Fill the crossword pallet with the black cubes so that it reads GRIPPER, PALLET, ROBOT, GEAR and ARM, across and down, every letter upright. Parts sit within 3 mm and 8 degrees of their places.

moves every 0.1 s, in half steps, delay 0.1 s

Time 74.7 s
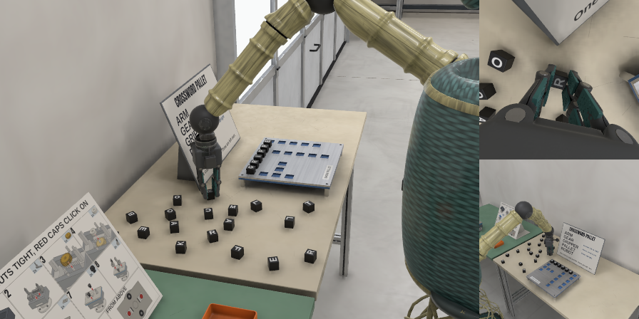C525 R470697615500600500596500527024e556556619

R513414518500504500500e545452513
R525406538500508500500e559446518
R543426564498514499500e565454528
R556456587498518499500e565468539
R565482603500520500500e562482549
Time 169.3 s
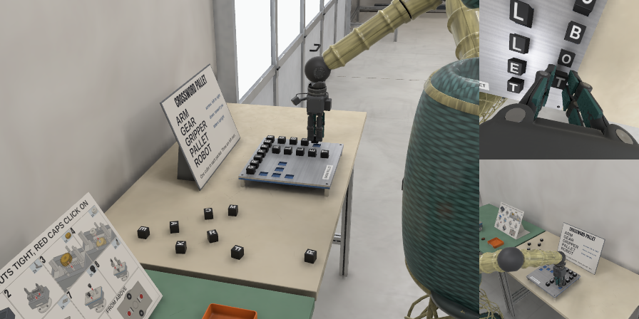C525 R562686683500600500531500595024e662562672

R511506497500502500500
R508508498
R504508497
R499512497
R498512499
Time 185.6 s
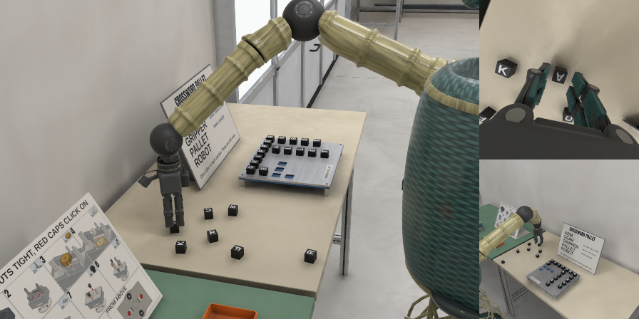C525 R447695572500600500491500600042e541571610

R501518498
R502510501
hold
hold
hold
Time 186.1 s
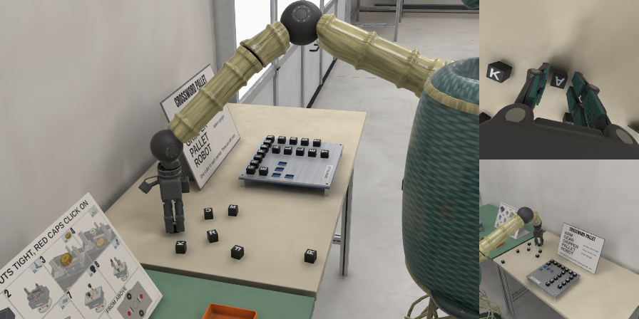C525 R447699572500600500491500600042e540574609

R499500497500500500460
R499500497500500500460
R500500500500500500460
hold
hold
R500498500500500500460
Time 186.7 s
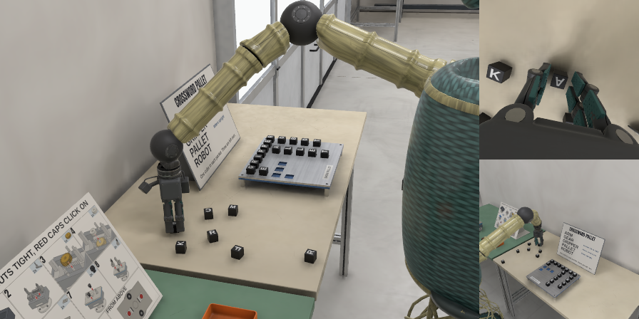C525 R447699572500600500491500600034e540574609

hold
R500500500
R501492498e503500506
R501474498
R505448503500496500500
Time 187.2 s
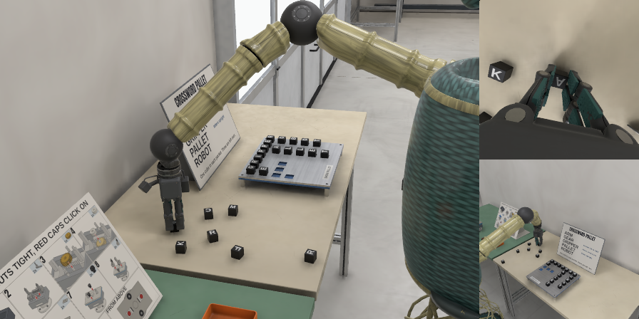C525 R447698572500600500491500600024e540574610

R511418508500488500500
R526410519500472500500e545450535
R545420535500450500500e557460560
R562448549500436500500e564474575
R574476557501430498500e567488583
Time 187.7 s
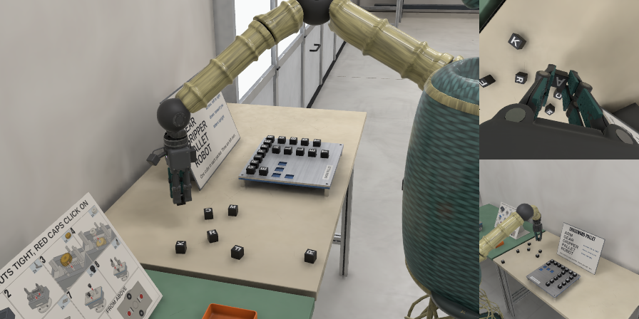C525 R454678578499600500464499593024e550562617

R579494560501426498500
R579500560499426497500
R582500560499426497500
R581500561500426500500e576512582
R581500561500428500500e580516579
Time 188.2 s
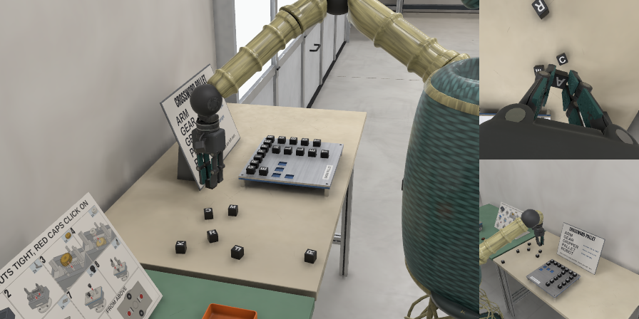C525 R476676594500600500413500549024e569561639

R581502561501428498500e581518573
R579500560501426498500e583518569
R579500560500426500500e586518564
R581500561500428500500e590522562
R581500561503428499500e593528559
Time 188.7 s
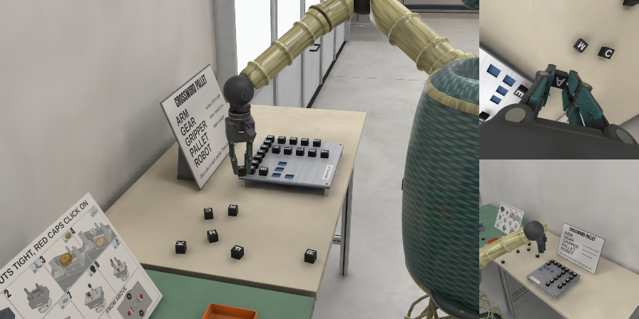C525 R498677611499600499402499482024e592565659

R577500559503426499500e591526551
R574506557501426498500e587526544
R566514551501428498500e578526537
R553524540500428500500e561532530
R537528529500434500500e542530523
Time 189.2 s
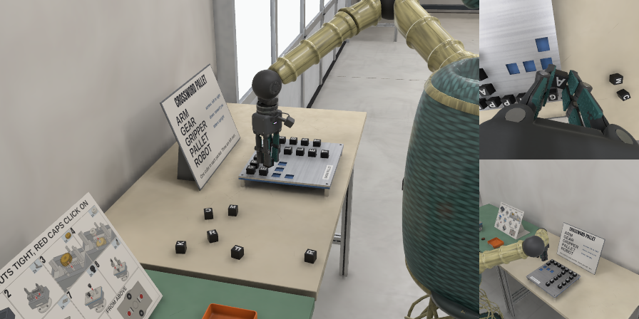C525 R518679626500600500436500423024e616573673

R522530518502444501500e521528516
R511526508503462499500e506522510
R504520500501482498500e498512504
R501514498500494500500
hold
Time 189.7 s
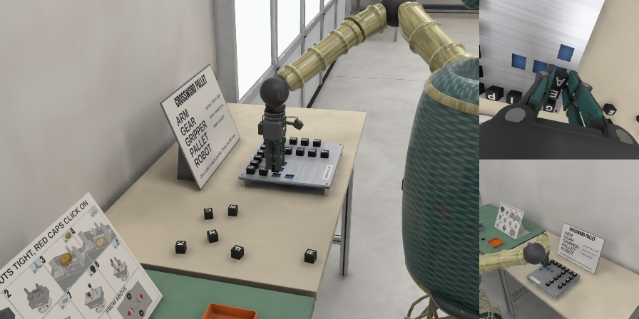C525 R522686630500600500468500405024e622579677

R498502499
hold
hold
hold
hold
R503506499
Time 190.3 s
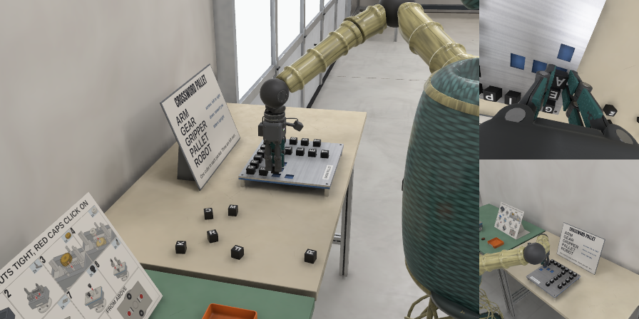C525 R522686630500600500468500405024e621580677

R503512499
R502516501
R502514501
R500512500
R498510499
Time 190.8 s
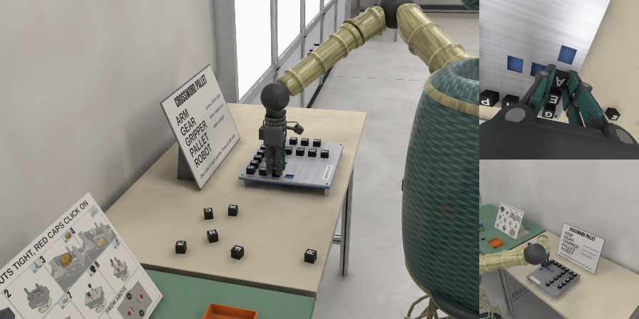C525 R522690630500600500468500405024e621581677

hold
hold
R501502498500500500518
hold
hold
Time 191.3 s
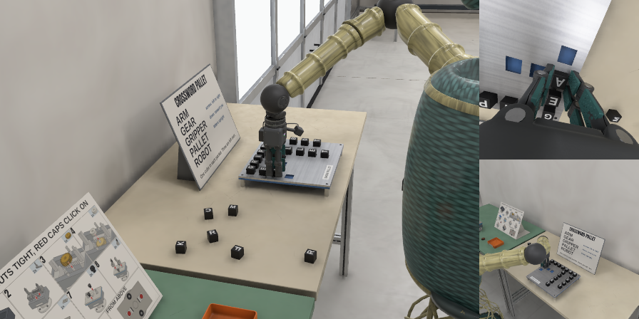C525 R523691630501600500468500405038e620581677

hold
R500496500
R498482499
R497464496
R493442487500504500500e509480496
